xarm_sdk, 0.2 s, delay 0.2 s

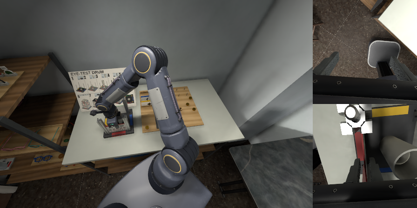R 450 -105 945, 0 0 -100, 85 -52 0, 19. L 423 332 1173, 0 0 -100, 0 -100 0, 110. Base. Head -42 52. Camera 28 -50 1601, 46 -41 -79, -67 -74 0
right.set_servo_cartesian([450.1, -105.1, 944.6, -179.8, 0.0, 58.7])
right.set_gripper_position(144)
left.set_servo_cartesian([423.4, 331.5, 1173.1, 179.9, 0.1, 0.0])
left.set_gripper_position(850)
base.move(0.0, 0.0, 0.0)
head.move(-42.2, 52.0)

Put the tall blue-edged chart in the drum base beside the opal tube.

right.set_servo_cartesian([450.5, -105.4, 953.2, -179.8, -0.1, 58.7])
right.set_gripper_position(201)
left.set_servo_cartesian([423.3, 331.5, 1173.3, 180.0, 0.1, 0.0])
